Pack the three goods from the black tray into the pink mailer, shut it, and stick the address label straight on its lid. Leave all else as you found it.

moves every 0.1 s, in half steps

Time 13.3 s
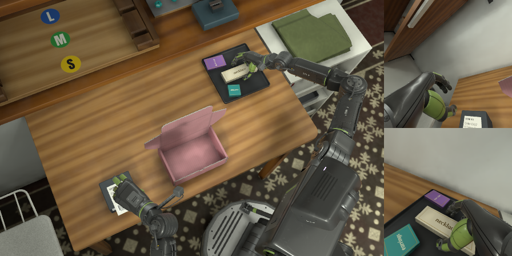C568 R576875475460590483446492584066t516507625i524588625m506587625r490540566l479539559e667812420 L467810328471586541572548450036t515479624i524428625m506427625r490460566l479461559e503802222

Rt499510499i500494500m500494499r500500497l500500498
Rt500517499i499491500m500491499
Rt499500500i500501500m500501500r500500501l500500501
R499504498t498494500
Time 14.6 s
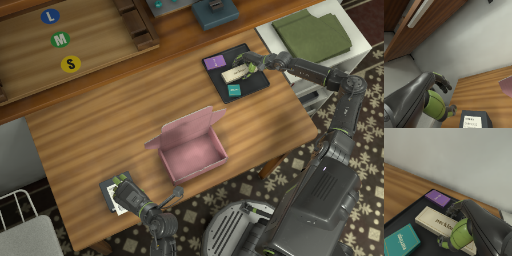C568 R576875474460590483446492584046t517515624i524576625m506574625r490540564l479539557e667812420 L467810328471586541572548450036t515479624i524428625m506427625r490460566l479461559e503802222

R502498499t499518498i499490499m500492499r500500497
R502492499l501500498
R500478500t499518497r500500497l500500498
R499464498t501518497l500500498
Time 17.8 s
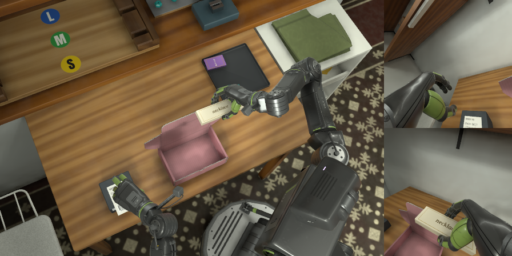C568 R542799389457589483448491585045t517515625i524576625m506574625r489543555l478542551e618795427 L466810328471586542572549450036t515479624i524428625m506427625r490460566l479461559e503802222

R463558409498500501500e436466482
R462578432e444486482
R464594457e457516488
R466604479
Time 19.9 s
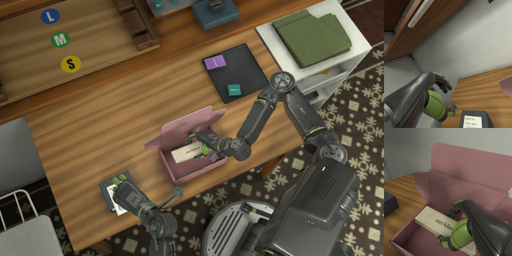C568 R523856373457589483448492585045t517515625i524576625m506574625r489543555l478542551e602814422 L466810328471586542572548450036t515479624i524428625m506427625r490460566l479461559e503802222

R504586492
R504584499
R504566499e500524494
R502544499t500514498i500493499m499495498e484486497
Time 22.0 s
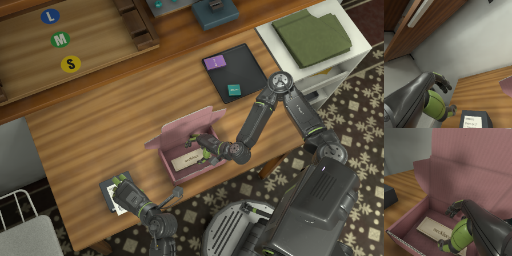C568 R525859373457589482448492585061t513508624i524584626m506584625r490540566l479539559e601810422 L466811328471586542572548450036t515479624i524428625m506427625r490460566l479461559e503802222

R520378504500502500500t502501500
R526380504
R533382504499502498500e520424504
R537384505499504498500t500499500i500501500m500501500
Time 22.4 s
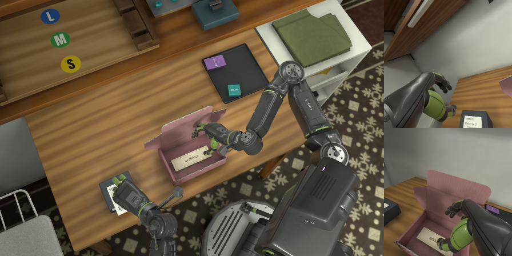C568 R530833373457589483449492586060t515509624i524584626m506584625r490540566l478539559e605795424 L466811328471586541572548450036t515479624i524428625m506427625r490460566l479461559e503802221

R542386508
R546388513499504498500t500499500i500502500m500501500
R549396531501506497500t500499500i500501500m500501500
R550410552501506497500i500501500m500501500
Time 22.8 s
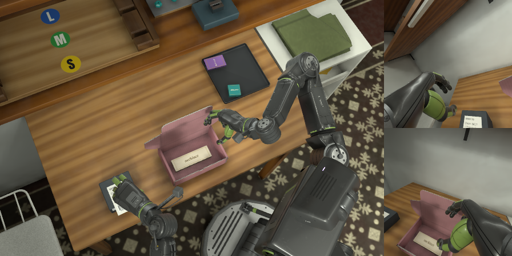C568 R540810377457589485452492587062t515508624i524586626m506585625r490540566l478539559e614782425 L466811328471586542572548450036t515479624i524428625m506427625r490460566l479461559e503802222

R542448581499506498500t500499500m500501500
R531490606499508498500t500499500i500501500m500501500
R519524614499508498500t500499500m500501500
R509544610501506497500t500499500i500501500m500501500
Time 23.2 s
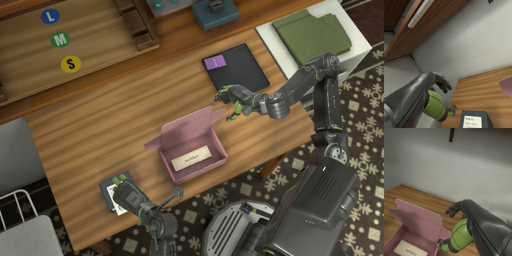C568 R547805397458590486456493590064t515507624i524586626m506586625r490540566l478539559e634788428 L466810328471586542572548450036t515479624i524428625m506427625r490460566l479461559e503802222

R501556604501506497500t500499500
R497564599t500499500m500501500
R497566597502504499500
R497568597502506499500t500499500i500501500
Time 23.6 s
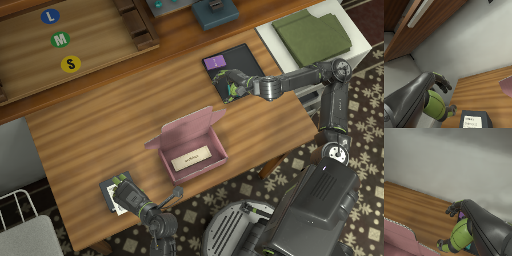C568 R547819420459591488459494591066t515507624i524587626m506587625r490540566l478539559e647796427 L466811328471586541572548450036t515479624i524428625m506427625r490460566l479461559e503802222

R497568597502506499500e527512494
R499566597502504499500t500499500m500501500e520510496
R499564599500504500500
R501566598500506500500i500501500
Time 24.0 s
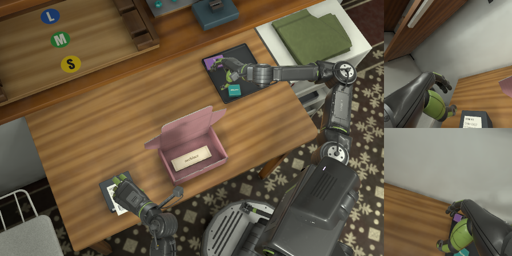C568 R546834442460591489462494592067t515506624i524588626m506588625r490540566l478539559e652800426 L466811328471586541572548450036t515479624i524428625m506427625r490460566l479461559e503802222

R504562599502506499500
R506560599502506499500
R508556600500506500500
R512554601502504499500t500499500
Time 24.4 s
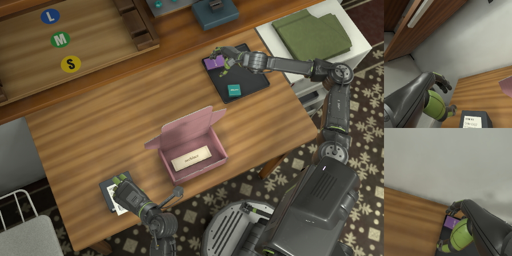C568 R548847464460591491466494594068t515506624i524588626m506588625r490540566l478539559e650803427 L466810328471586541572548450036t515479624i524428625m506427625r490460566l479461559e503802222

R513558595502504499500
R510562581500504500500
R502564554500504500500
R494560527
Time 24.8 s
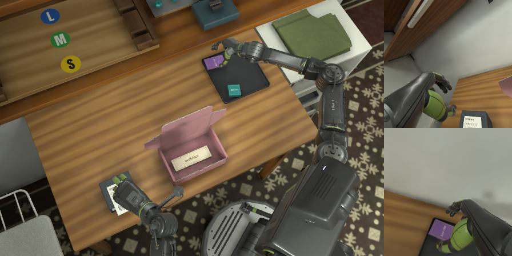C568 R550861483461592492468494595068t515505624i524588626m506588625r490540566l478539559e644806428 L467810328471586541572548450036t515479624i524428625m506427625r490460566l479461559e503802222

R492538509
hold
hold
hold
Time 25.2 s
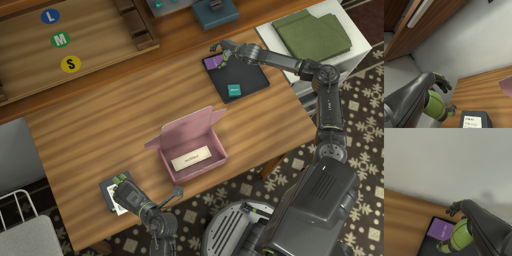C568 R549866484460592492468494595068t515505624i524588626m506588625r490540566l478539559e642808428 L467810328471586541572548450036t515479624i524428625m506427625r490460566l479461559e503802221

hold
hold
R499498496
R498496494
R498496494
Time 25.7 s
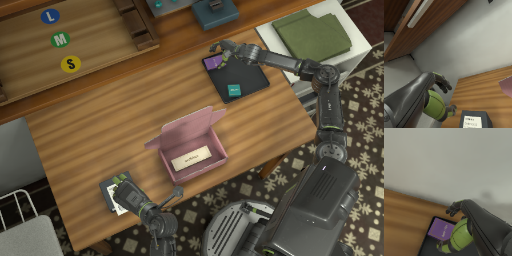C568 R549866484461592493468494595068t515505624i524588626m506588625r490540566l478539559e642808428 L466810328471586541572548450036t515479624i524428625m506427625r490460566l479461559e503802222

hold
hold
hold
R496516495t500502500m500499500
R492536494t501507500i500498500m500497500r500500498l501501499
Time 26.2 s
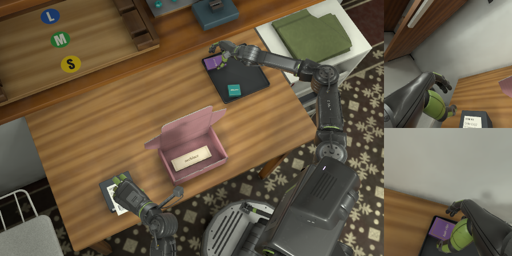C568 R548868483460592492469494595067t515506624i524588626m506588625r490540566l478539559e641809428 L467810328471586541572548450036t515479624i524428625m506427625r490460566l479461559e503802222

R494540495t500502500i499500500m500499500r501500500l501500500
R499530498t500499500i500499500
R501516497r500500501
R503506495
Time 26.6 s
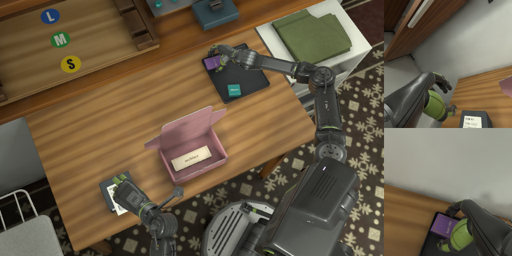C568 R548873483460591493469493595064t515507624i524587626m507585625r490540566l479539559e639811428 L467810328471586541572548450036t515479624i524428625m506427625r490460566l479461559e503802222

R504506492m500503501
R507504487m500503501
R507504483m499503501
R507504481
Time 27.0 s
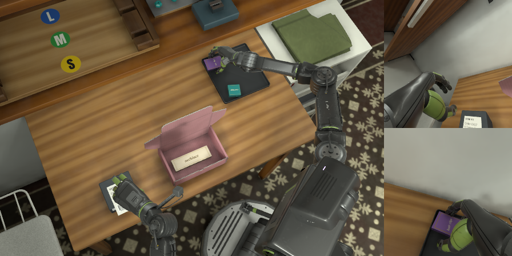C568 R548874481460591493469493595067t515507624i524587626m507590625r490540566l479539559e641811427 L466811328471586541572548450036t515479624i524428625m506427625r490460566l479461559e503802222

R507506481e506494500
R509510482
R507510487m499496500
Rm499495500
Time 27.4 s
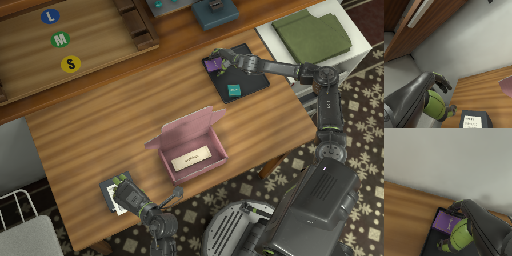C568 R549874479460591494469493595068t515507624i524587626m507592625r490540566l479539559e643810427 L466810328471586541572548450036t515479624i524428625m506427625r490460566l479461559e503802222

Rm499494501
Rm499493501
R503508497i500501500m499498501
R502508512t500505500i500499500m499497500r500500499
R501508525t500508500i500497500m499496500r500500497l500501498
R500502521t500509500m500496500l500500497
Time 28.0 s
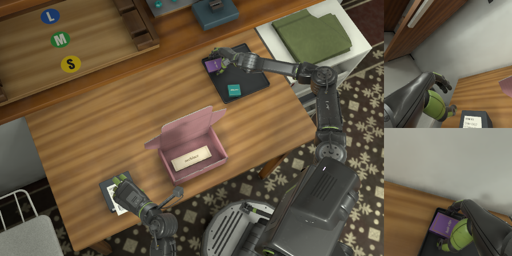C568 R549875481460591493468494595063t516510624i524586626m506588625r490540565l479539559e641811428 L466810328471586541572548450036t515479624i524428625m506427625r490460566l479461559e503802222

Rt500509500i499495500m500496500r500500497
R503502501t499508500i499494500m500495500r500500497l500500498
Rt499507499m500495499r500500497l501501498
Rt499501500i500498500m500499500r500500497l501501498
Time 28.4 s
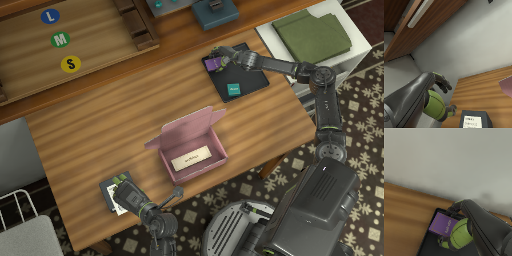C568 R549876483460591492469494595053t517515624i523582626m506583625r490540561l479540555e640811428 L467810328471586541572548450036t515479624i524428625m506427625r490460566l479461559e503802222

Rt499502499m500501500r500501499l500501499
Rt499509499i500496499m500498500
Rt499516498i500492499m500494499r500502499l500501499
Rt500517498m500493499r500501498l500501498
Rt500517497i499490499m500491499r500501498
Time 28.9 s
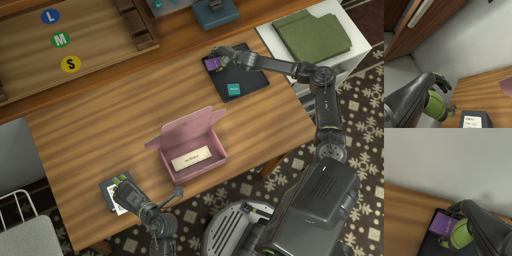C568 R549876483460591492469494595050t516517624i524581625m506583625r490542559l479541553e640811428 L467810328471586541572548450036t515479624i524428625m506427625r490460566l479461559e503802222

R502494499t500517497r499501498l500501498
R502484499r499501498
R502470499m500490498
R501460497i500495500r500501499
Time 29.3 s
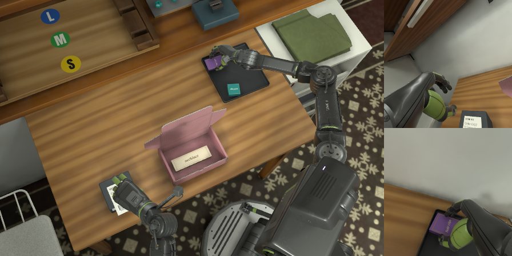C568 R549873483460592493469494595048t516518624i523577625m506583626r490543557l478542551e641810428 L466811328471586541572548450036t515479624i524428625m506427625r490460566l479461559e503802222

R501454497
R501454497
R501470497
hold
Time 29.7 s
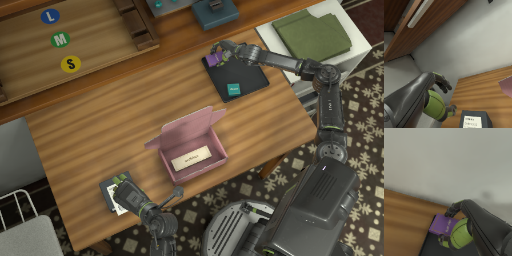C568 R549865483460592493469494595047t516518624i524577625m506583626r490543556l478542551e643808428 L467810328471586541572548450036t515479624i524428625m506427625r490460566l479461559e503802222

hold
hold
hold
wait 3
R499452484500498500500t502516497i499496499
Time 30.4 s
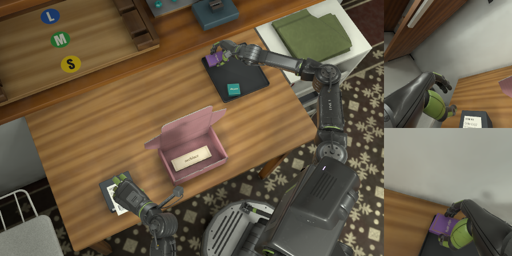C568 R549864482461592492468494595047t516518624i524577625m506583626r490543556l478542551e643808428 L467811328471586541572548450036t515479624i524428625m506427625r490460566l479461559e503802222

R494408468
R489388451501498502500
R485392440
R485398431499496503500
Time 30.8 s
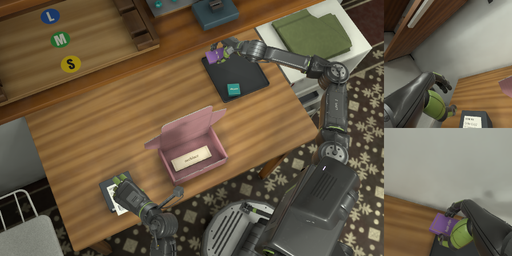C568 R547841472460591492467494594047t517518624i524577625m506583626r490543556l478542551e647802427 L467810328471586541572548450036t515479624i524428625m506427625r490460566l479461559e503802222

R485404423
R488412416499496503500
R490418407499496503500e497476499
R493424402e494472500
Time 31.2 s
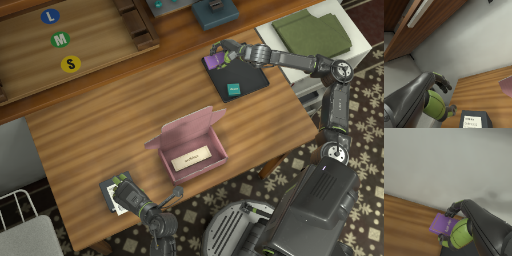C568 R544823453458590491465493593047t517518624i524577625m506583626r490543556l478542551e648798427 L467811328471586541572548450036t515479624i524428625m506427625r490460566l479461559e503802222

R493426397499496503500e490478501
R495430395497496503500t499515498
R495434395496496501500
R496438392498496501500
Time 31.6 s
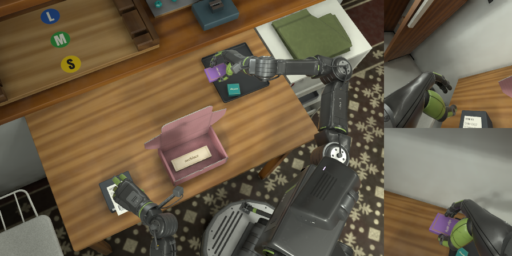C568 R543809431457590489463494593047t517518624i524577625m506583626r490543556l478542551e645793427 L466810328471586541572548450036t515479624i524428625m506427625r490460566l479461559e503802222

R497440390499496503500
R497444388
R497448388498496501500
R495452384496496501500e439450492
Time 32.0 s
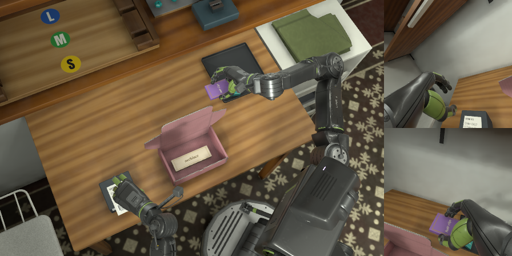C568 R542798407456589487461494592047t516518624i524577625m506583626r490543556l478542551e635787427 L466811328471586541572548450036t515479624i524428625m506427625r490460566l479461559e503802222

R495462382497496503500
R492484381499496503500
R487510385499496503500
R483546405499496503500
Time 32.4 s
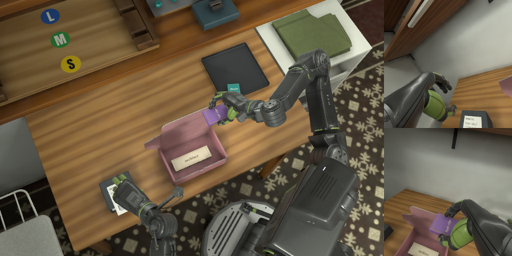C568 R539797382454588486459493591047t516518624i524577625m506583626r490543556l478542551e619777424 L466811328471586541572548450036t515479624i524428625m506427625r490460566l479461559e503802222

R480580429498496501500
R481602458498496501500
R481612479
R482616491499498503500
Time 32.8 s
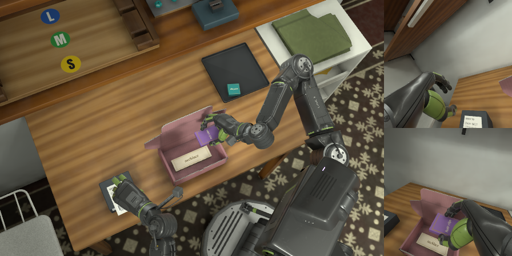C568 R534820374455588484457494590047t516518624i524577625m506583626r490543556l478542551e607784423 L466811328471586541572548450036t515479624i524428625m506427625r490460566l479461559e503802222

R484616495499498503500e483560505
R486612496
R488604495
R491588497501498502500
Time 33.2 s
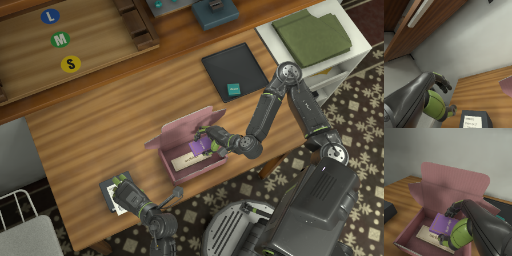C568 R530844373454587483456494590047t516518624i524577625m506583626r490543556l478542551e603798423 L466811328471586541572548450036t515479624i524428625m506427625r490460566l479461559e503802222

R496570499
R500540500
hold
Rt501516497m500489497
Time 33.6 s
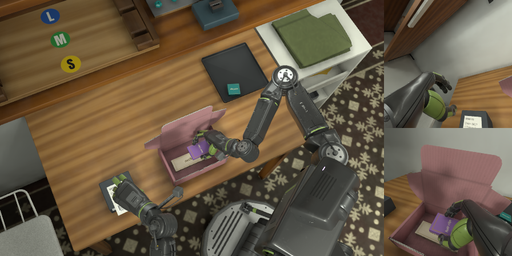C568 R530852373454587483456494589047t516518624i524577625m506583626r490543556l478542551e602804423 L466811328471586541572548450036t515479624i524428625m506427625r490460566l479461559e503802222

hold
hold
hold
R503498501
R503498503
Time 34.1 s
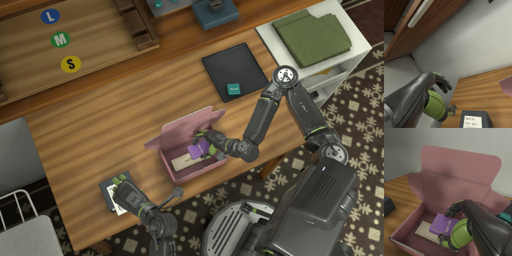C568 R530852373454587483456494589047t517518624i523577625m506583625r490543556l478542551e602804423 L466811328471586541572548450036t515479624i524428625m506427625r490460566l479461559e503802222

hold
hold
hold
R502528499
R502558499
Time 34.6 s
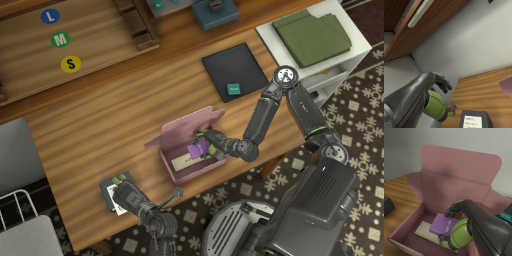C568 R530854373454587483456494589047t517518624i523577625m506583625r490543556l478542551e602805423 L466810328471586542572548450036t515479624i524428625m506427625r490460566l479461559e503802222

R502568499
R502564499
R504550499
R504532499t500512498i500497500m500492498
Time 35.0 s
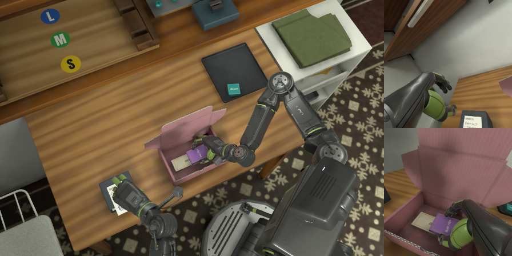C568 R530868373454587483456494589047t517518624i523577625m506583625r490543556l478542551e602814422 L466811328471586541572548450036t515479624i524428625m506427625r490460566l479461559e503802222

R503514501t500504500i500499500m500497500
R503504501t500499500i500501500m500501500
Rt500497500i500503500m500503500
Rt500495500i500506500m500505500
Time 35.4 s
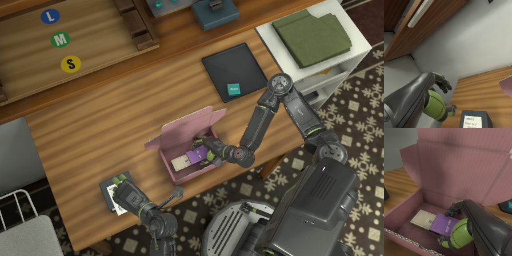C568 R530870373454587483456494589051t517516625i524578625m506585625r490543556l478542551e602815422 L466811328471586541572548450036t515479624i524428625m506427625r490460566l479461559e503802222

Rt499489500i500508500m500507500r500498503l500498503
Rt499492500m500503500r500499503l500499503
Rm500498500r500498507l500499504
Rt499499500m500496500r500499505l500500503
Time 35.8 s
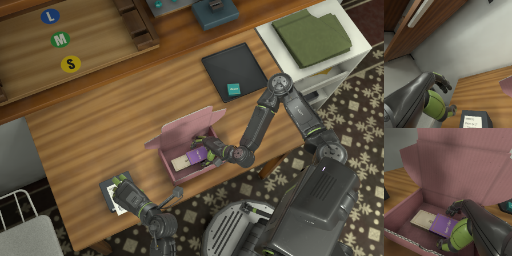C568 R530870373454587483456494589066t516507625i524586625m506590625r490541561l478541555e602815422 L466811328471586541572548450036t515479624i524428625m506427625r490460566l479461559e503802222

Rr500500503l500500503
Rr500500502
Rr500500502
Rl501500501
R502490499
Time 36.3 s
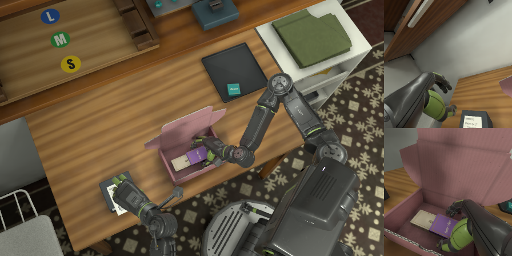C568 R530870373454587483456494589065t515506625i524586625m506587625r490541565l478541558e602815422 L466811328471586541572548450036t515479624i524428625m506427625r490460566l479461559e503802222

R503450501
R504408501r500499501l500499501
R507386502500502500500e502434508
R509382503499504498500e502428508
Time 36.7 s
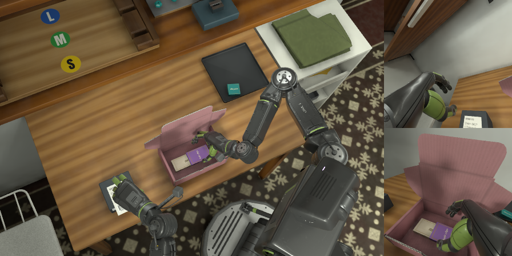C568 R530854374453587483456494590065t515506625i524586625m506587625r490540566l478540559e603806423 L466811328471586541572548450036t515479624i524428625m506427625r490460566l479461559e503802222

R514382504499504498500e510428505
R516384505500504500500e513428500
R519384507502504499500e514432498
R522384510501506497500
